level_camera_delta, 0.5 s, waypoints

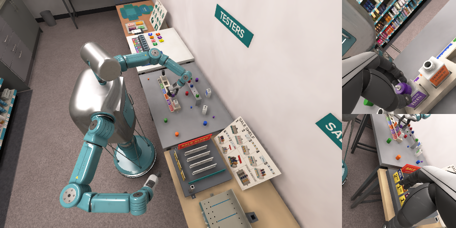R -116 927 166, 0 100 0, 43 0 91, 96, tips 15 -12 123, 21 106 124, 4 106 125. L -3 1019 895, 0 100 0, 98 0 22, 22, tips 15 -26 124, 24 -63 126, 6 -64 125. Base. Camera 1114, -2 83 56, 100 2 0

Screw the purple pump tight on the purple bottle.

R500500500500500500500 L500500500500416500513t500505500i500492500m500493500
